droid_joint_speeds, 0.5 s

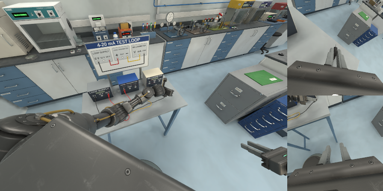R joints 45 89 -66 132 -29 -10 -100, 429 -362 167, 54 46 -71, 64 -76 0, 30. L joints 36 7 -33 73 -20 -40 -134, 730 54 64, 74 -38 -55, -33 -92 20, 11. Torso joints 816. Head 25 49. Camera 121 32 659, 59 27 -76, 42 -91 0

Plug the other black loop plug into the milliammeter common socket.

[0.00, 0.00, 0.00, 0.00, 0.00, 0.00, 0.00, 0.73, -0.07, -0.11, -0.14, 0.04, 0.85, -0.24, 0.02, 1.00, 0.000, 0.00, 0.00]
